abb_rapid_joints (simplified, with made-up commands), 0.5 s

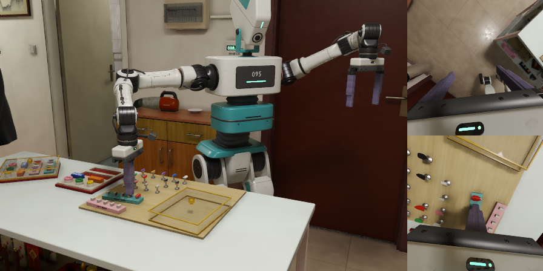R joints -43 91 27 78 94 -75 -59, 348 -630 45, -1 -1 -100, 73 -69 0, 0. L joints 124 34 -111 75 -63 97 -143, 519 237 312, 0 0 -100, 0 -100 0, 128. Torso joints 358. Base. Camera 1497 -923 538, -87 43 -25, 44 90 0
T_ROB_R: MoveAbsJ [-42.7,90.9,26.6,78.0,93.8,-74.8,-58.5], v10, fine, tool0;
T_ROB_R: g_MoveTo 0.0;
T_ROB_L: MoveAbsJ [124.2,34.4,-111.0,75.4,-63.2,96.8,-142.6], v10, fine, tool0;
T_ROB_L: g_MoveTo 128.0;
Set_torso [357.8];
Set_base [0.0,0.0,0.0];

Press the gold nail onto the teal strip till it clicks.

T_ROB_R: MoveAbsJ [-41.6,89.5,27.2,78.6,92.5,-76.0,-58.6], v20, fine, tool0;
T_ROB_R: g_MoveTo 0.1;
T_ROB_L: MoveAbsJ [124.3,34.2,-110.9,75.2,-63.1,96.9,-142.7], v10, fine, tool0;
